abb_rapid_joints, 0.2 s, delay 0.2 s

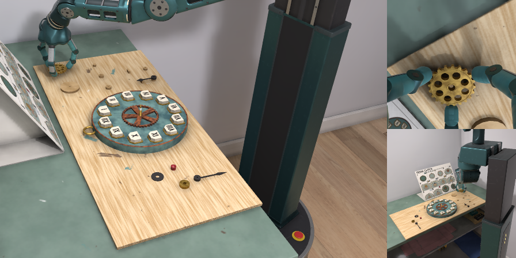R joints 51 58 30 -21 -53 -147, 451 -513 27, 0 0 -100, -23 97 0, 55, tips 0 -35 153, 31 18 153, -31 18 152. Torso joints 619. Base. Camera 1219 749 889, -61 -53 -60, -70 71 9
MoveAbsJ [51.3,57.9,30.3,-20.6,-52.7,-147.0], vmax, fine, tool0;
g_MoveTo 55.2;
Set_thumb [0.0,-35.3,152.8];
Set_index [31.3,18.1,153.0];
Set_middle [-31.4,18.1,152.3];
Set_torso [618.9];
Set_base [0.0,0.0,0.0];

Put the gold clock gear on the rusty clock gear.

MoveAbsJ [51.0,55.2,38.6,-19.5,-58.2,-149.0], vmax, fine, tool0;
g_MoveTo 37.8;
Set_thumb [0.0,-25.6,149.5];
Set_index [19.8,11.1,148.7];
Set_middle [-21.0,12.4,148.9];
